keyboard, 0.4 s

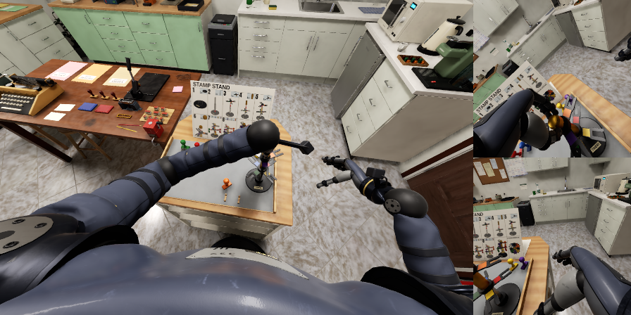R 312 506 265, -60 75 29, 44 0 90, 96, tips 15 -12 123, 21 106 124, 4 106 125, -13 107 122, -28 104 102. L 108 463 324, 1 100 0, -31 0 -95, 22, tips 15 -27 124, 24 -65 126, 6 -64 125, -10 -43 56, -22 -42 51. Base. Head 8 57. Camera 717, 0 84 54, 100 0 0

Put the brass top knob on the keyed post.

L> f8 x15
